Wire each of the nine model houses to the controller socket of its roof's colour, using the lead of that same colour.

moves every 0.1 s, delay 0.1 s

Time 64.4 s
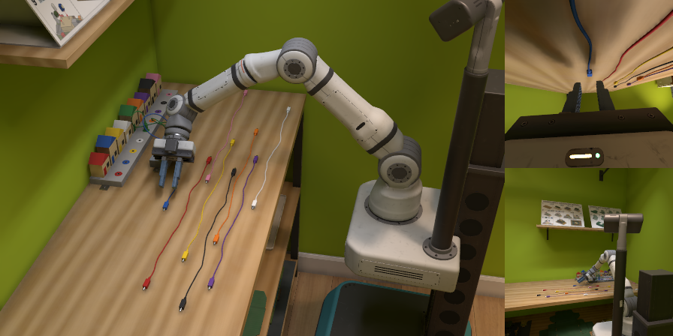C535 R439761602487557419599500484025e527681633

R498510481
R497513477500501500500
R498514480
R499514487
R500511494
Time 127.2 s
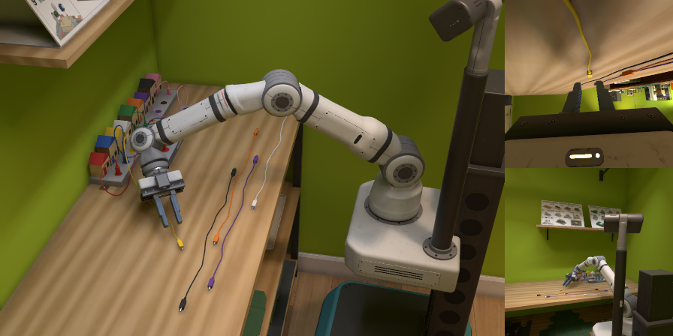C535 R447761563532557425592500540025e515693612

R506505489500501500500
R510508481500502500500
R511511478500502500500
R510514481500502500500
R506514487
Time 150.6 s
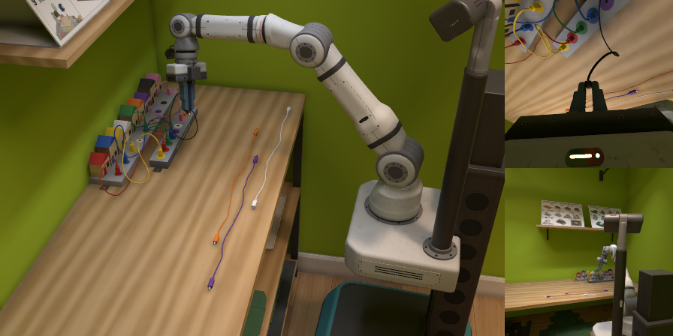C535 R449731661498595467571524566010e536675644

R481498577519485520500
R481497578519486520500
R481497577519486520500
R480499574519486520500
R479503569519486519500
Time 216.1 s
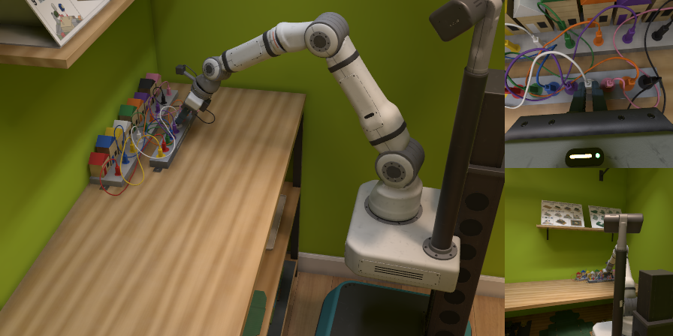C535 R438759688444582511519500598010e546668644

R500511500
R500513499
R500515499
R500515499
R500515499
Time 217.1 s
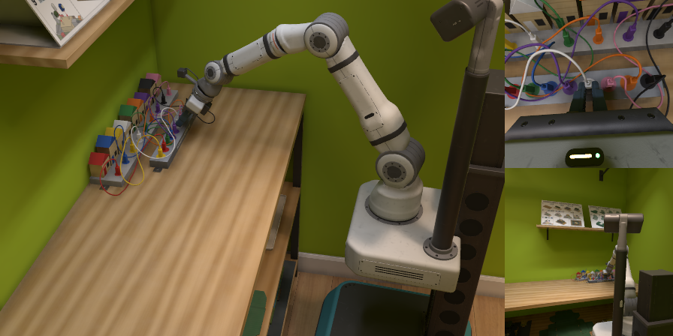C535 R439761688443581512520499598010e545669644

R500498499
hold
hold
R500498499500500500512
R500499499
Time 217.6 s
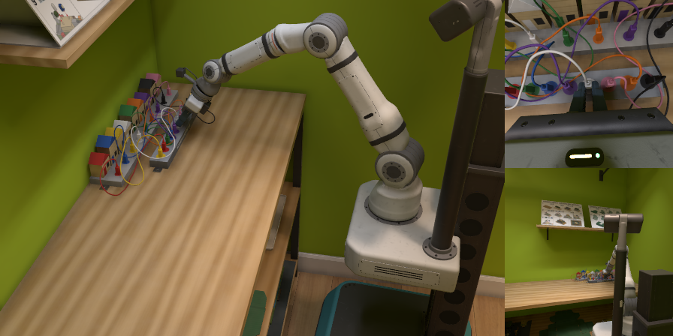C535 R438761688444582512520500598010e545669644

hold
R501498500
R503495500
R507490499
R514481497
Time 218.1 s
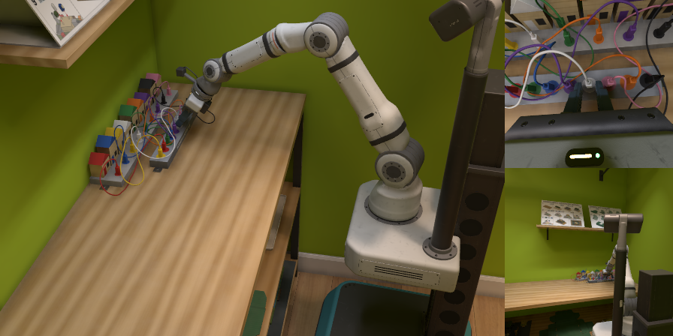C535 R440759687444582512520500598022e547667643

R521470496
R530457494
R537449493500500500538
R543449492
R545454492
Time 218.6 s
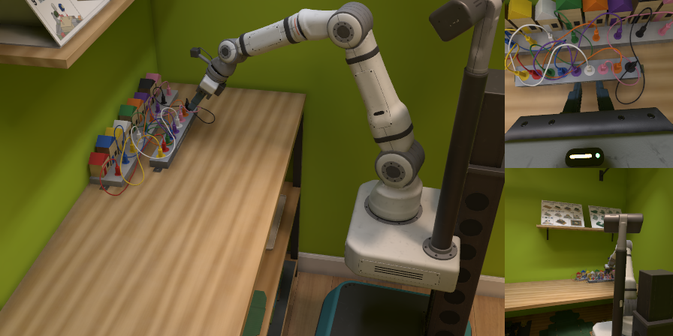C535 R453741685444582512520500598028e560659638

R544465492
R541475492
R532485494
R522491496
R511497498
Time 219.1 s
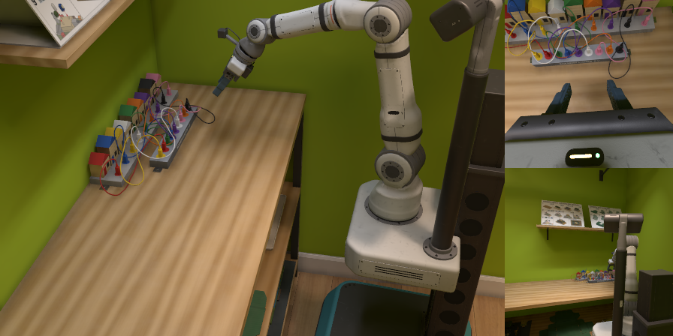C535 R472727681444582512520500598060e581651628

hold
hold
R499500500
hold
hold
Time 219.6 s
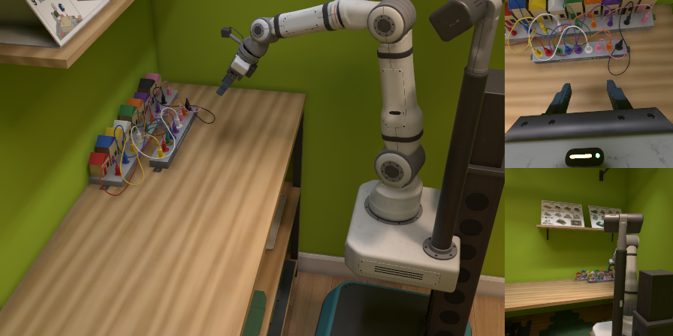C535 R474726680444582511520500598060e583651627

hold
hold
hold
hold
hold
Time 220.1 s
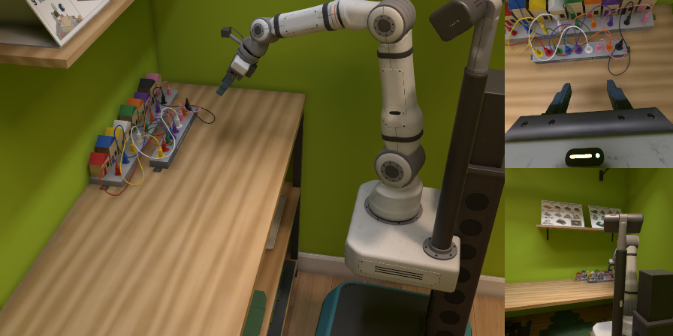C535 R474726680444582511520500598060e583651627

done
